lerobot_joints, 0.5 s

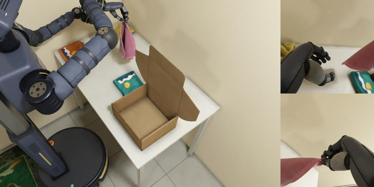R joints 100 -12 -94 70 40 -102 69, 609 90 1176, 29 -47 -84, 95 2 32, 0, tips 16 42 125, 23 53 126, 4 50 126, -13 47 122, -28 49 109. L joints 20 38 -3 79 93 -61 6, 590 293 973, 1 -85 -53, -100 -1 -1, 35, tips 15 -22 124, 21 -71 125, 4 -72 125, -13 -72 122, -27 -74 109. Torso joints 766. Base. Camera 79 -804 1933, 34 48 -81, 81 -58 0
{"right_j1.pos": 99.7, "right_j2.pos": -11.7, "right_j3.pos": -93.5, "right_j4.pos": 70.0, "right_j5.pos": 40.4, "right_j6.pos": -102.4, "right_j7.pos": 68.5, "right_grip.pos": 0, "right_thumb_x.pos": 15.9, "right_thumb_y.pos": 41.6, "right_thumb_z.pos": 124.9, "right_index_x.pos": 23.4, "right_index_y.pos": 53.3, "right_index_z.pos": 126.4, "right_middle_x.pos": 3.6, "right_middle_y.pos": 49.6, "right_middle_z.pos": 126.4, "right_ring_x.pos": -12.8, "right_ring_y.pos": 46.6, "right_ring_z.pos": 121.7, "right_little_x.pos": -27.7, "right_little_y.pos": 49.1, "right_little_z.pos": 109.3, "left_j1.pos": 19.7, "left_j2.pos": 38.4, "left_j3.pos": -3.3, "left_j4.pos": 79.0, "left_j5.pos": 92.7, "left_j6.pos": -60.9, "left_j7.pos": 6.0, "left_grip.pos": 37, "left_thumb_x.pos": 15.4, "left_thumb_y.pos": -21.6, "left_thumb_z.pos": 124.0, "left_index_x.pos": 21.2, "left_index_y.pos": -71.5, "left_index_z.pos": 125.4, "left_middle_x.pos": 4.0, "left_middle_y.pos": -72.0, "left_middle_z.pos": 125.3, "left_ring_x.pos": -12.7, "left_ring_y.pos": -72.3, "left_ring_z.pos": 121.5, "left_little_x.pos": -27.4, "left_little_y.pos": -74.0, "left_little_z.pos": 109.4, "t1.pos": 766.3, "forward.pos": 0.0, "left.pos": 0.0, "turn_left.pos": 0.0}

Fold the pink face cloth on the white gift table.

{"right_j1.pos": 100.3, "right_j2.pos": -15.7, "right_j3.pos": -96.5, "right_j4.pos": 64.3, "right_j5.pos": 39.5, "right_j6.pos": -105.3, "right_j7.pos": 65.8, "right_grip.pos": 0, "right_thumb_x.pos": 18.2, "right_thumb_y.pos": 66.6, "right_thumb_z.pos": 113.7, "right_index_x.pos": 20.2, "right_index_y.pos": 38.7, "right_index_z.pos": 120.4, "right_middle_x.pos": 4.5, "right_middle_y.pos": 42.1, "right_middle_z.pos": 122.1, "right_ring_x.pos": -12.8, "right_ring_y.pos": 46.5, "right_ring_z.pos": 121.7, "right_little_x.pos": -27.6, "right_little_y.pos": 49.6, "right_little_z.pos": 109.3, "left_j1.pos": 19.7, "left_j2.pos": 38.4, "left_j3.pos": -3.3, "left_j4.pos": 79.0, "left_j5.pos": 92.7, "left_j6.pos": -60.9, "left_j7.pos": 6.0, "left_grip.pos": 36, "left_thumb_x.pos": 15.2, "left_thumb_y.pos": -21.1, "left_thumb_z.pos": 124.1, "left_index_x.pos": 21.3, "left_index_y.pos": -71.4, "left_index_z.pos": 125.4, "left_middle_x.pos": 4.0, "left_middle_y.pos": -72.1, "left_middle_z.pos": 125.3, "left_ring_x.pos": -13.0, "left_ring_y.pos": -72.6, "left_ring_z.pos": 121.4, "left_little_x.pos": -27.3, "left_little_y.pos": -74.2, "left_little_z.pos": 109.4, "t1.pos": 766.3, "forward.pos": 0.0, "left.pos": 0.0, "turn_left.pos": 0.0}
